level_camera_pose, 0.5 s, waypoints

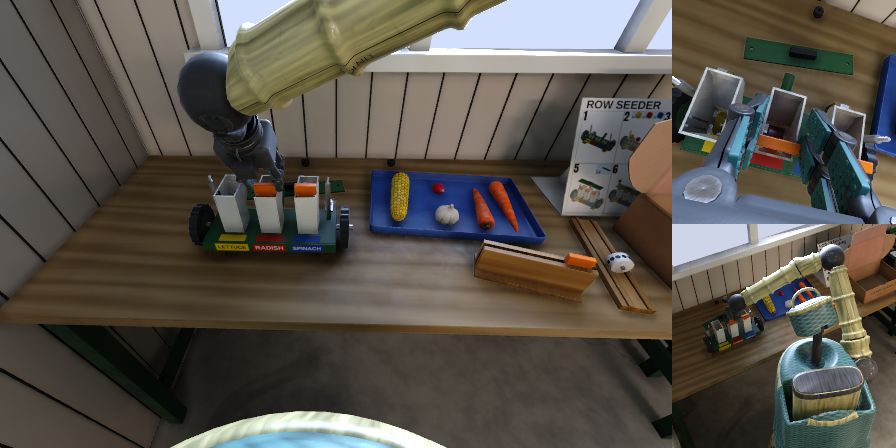R -137 314 487, 0 84 54, 100 1 -2, 41. Base. Camera 495, 0 67 74, 100 0 0
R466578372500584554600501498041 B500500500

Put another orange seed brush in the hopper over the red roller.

R466579372501584554600501498055
